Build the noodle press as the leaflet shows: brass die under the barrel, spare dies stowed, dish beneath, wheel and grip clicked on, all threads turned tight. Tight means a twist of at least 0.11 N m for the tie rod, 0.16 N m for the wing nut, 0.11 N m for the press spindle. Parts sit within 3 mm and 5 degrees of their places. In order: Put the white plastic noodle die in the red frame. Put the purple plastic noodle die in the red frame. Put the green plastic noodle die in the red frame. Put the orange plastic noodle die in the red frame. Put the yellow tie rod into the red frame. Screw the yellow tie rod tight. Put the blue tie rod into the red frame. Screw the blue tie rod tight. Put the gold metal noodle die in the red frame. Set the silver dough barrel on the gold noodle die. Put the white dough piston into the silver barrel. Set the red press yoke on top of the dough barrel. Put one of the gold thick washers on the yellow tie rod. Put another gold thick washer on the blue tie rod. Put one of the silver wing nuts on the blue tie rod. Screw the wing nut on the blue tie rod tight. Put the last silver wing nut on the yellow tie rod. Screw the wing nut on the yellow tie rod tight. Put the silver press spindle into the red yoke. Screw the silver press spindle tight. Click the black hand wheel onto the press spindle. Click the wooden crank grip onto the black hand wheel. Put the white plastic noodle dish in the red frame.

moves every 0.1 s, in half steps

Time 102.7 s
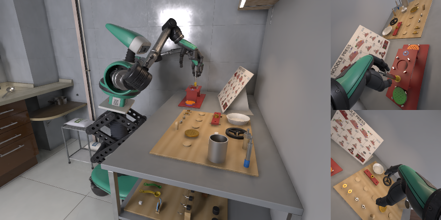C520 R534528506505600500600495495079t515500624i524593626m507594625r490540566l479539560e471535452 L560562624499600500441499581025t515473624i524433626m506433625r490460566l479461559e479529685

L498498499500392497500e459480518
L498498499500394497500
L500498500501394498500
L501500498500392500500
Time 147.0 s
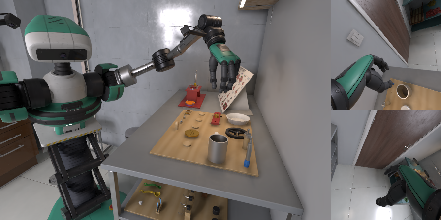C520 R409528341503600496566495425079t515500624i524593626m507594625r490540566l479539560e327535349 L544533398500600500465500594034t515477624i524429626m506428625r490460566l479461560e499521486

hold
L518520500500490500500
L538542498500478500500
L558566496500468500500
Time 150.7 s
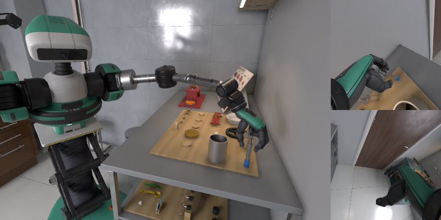C520 R410528341503600496566495425079t515500624i524593626m507594625r490540566l479539560e328535349 L576587397500600500416500554030t515476624i524431626m506430625r490460566l479461560e502539476

Lt500488500i500513500m500512500
Lt500494500i500504500m500506500
L500498500t500495499i499503499m500503499r500500499l500500499
Lt499500500i500503500m500502500r499500500l501500500
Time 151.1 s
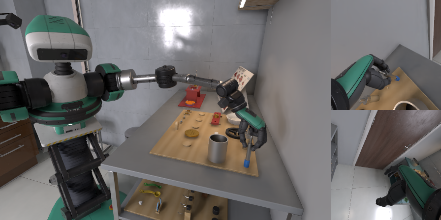C520 R410528341503600496566495425079t515500624i524593626m507594625r490540566l479539560e328535349 L576586397500600500416500554013t515466624i524439625m506439625r490460566l479461559e502539476

Lt499497500i500504500m500504500
Lt500499500i500501500m500501500
Lt501493498i499501499m500501499r500500498l500500499
Lt502489496i499504498m500503498r500500497l500500497
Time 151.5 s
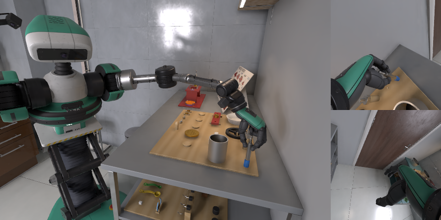C520 R410528341503600496566495425079t515500624i524593626m507594625r490540566l479539560e328535349 L576586397500600500416500554010t515465624i524440625m506440625r490460565l479461559e502539476

Lm500504498
Lt501490497i499507498m499506498r500500497l501500497
Lt501490497r500500497
Ll501499498
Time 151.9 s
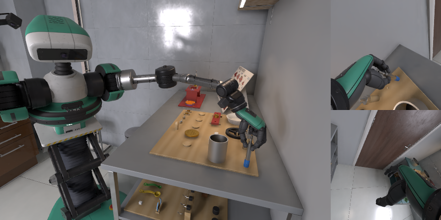C520 R410528341503600496566495425079t515500624i524593626m507594625r490540566l479539560e328535349 L576587397500600500416500554008t515464624i524442625m506441625r490460561l479460555e502539476

Lt501488497i499507498m500506498r500499497l500500498
L500496500l500500498
L500482500r500499497l500500498
L500464500
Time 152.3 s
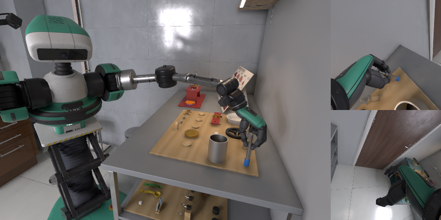C520 R410528341503600496566495425079t515500624i524593626m507594625r490540566l479539560e328535349 L577584397500600500416500554008t515464624i524442625m506441625r490459558l479460553e502538476

L499450502e495476496
L497442500t501490497i498506498m500505498r500499499l500499499e493470489
L496426502499498502500t501491497i498505498r500499499
L486416504499492502500r500499499l500499499
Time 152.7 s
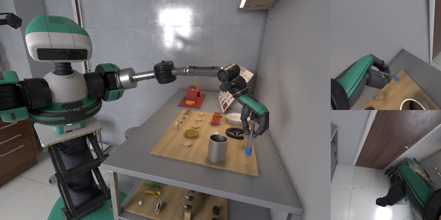C520 R410528341503600496566495425079t515500624i524593626m507594625r490540566l479539560e327535349 L576571397500600499415500553008t515464624i524442625m506441625r490458557l478459552e501533474

L458426512500480500500r500499499l500499499
L430444522501466498500t501490497i499506498
L412462528500458500500t501488496i499507498m500506497
L405474530500454500500e494466550
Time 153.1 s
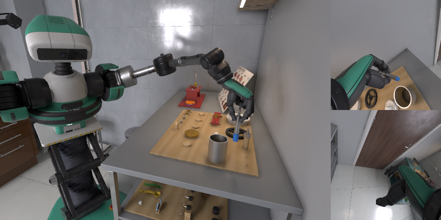C520 R410528341503600496566495425079t515500624i524593626m507594625r490540566l479539560e327535349 L562560401501600499405501531008t515464624i524442625m506441625r490458556l478458551e500525484

L402480530500452503500e490466536
L402480530500452503500
L402478530502452501500
L402480530502452501500
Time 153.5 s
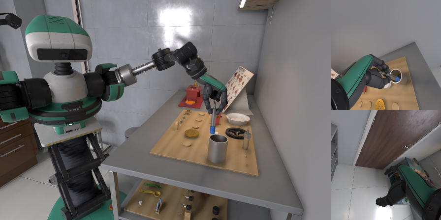C520 R410528341503600496566495425079t515500624i524593626m507594625r490540566l479539560e328535349 L542556407501600499400501498008t515464624i524442625m506441625r490458556l478458551e498520491

L400480529500452503500
L404480527502454504500e486472491
L418484523503460503500
L436486520503468503500
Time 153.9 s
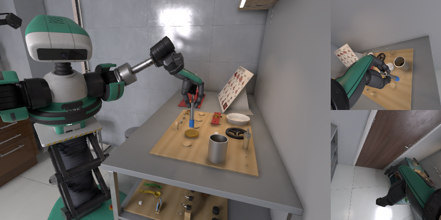C520 R410528341503600496566495425079t515500624i524593626m507594625r490540566l479539560e328535349 L524553412501600499405501468008t515464624i524442625m506441625r490458556l478458551e496515490

L463492510502482501500
L486498504
hold
hold
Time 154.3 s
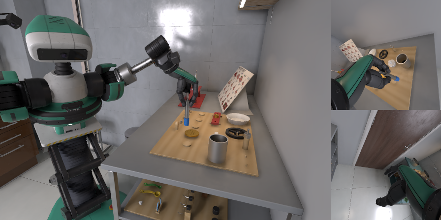C520 R410528341503600496566495425079t515500624i524593626m507594625r490540566l479539560e328535349 L521552413501600499407501463008t515464624i524442625m506441625r490458556l478458551e496514489

hold
Lt501489496m500505498
hold
L497500500
hold
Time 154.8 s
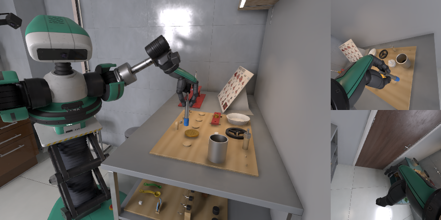C520 R410528341503600496566495425079t515500624i524593626m507594625r490540566l479539560e328535349 L521552413501600500407500463008t515464624i524442625m506441625r490458556l478458551e496514489

Lt501487495i498507497m500506497
Lt501486495i498508497
hold
Lt501485495m499507497 B500501501
B498505504
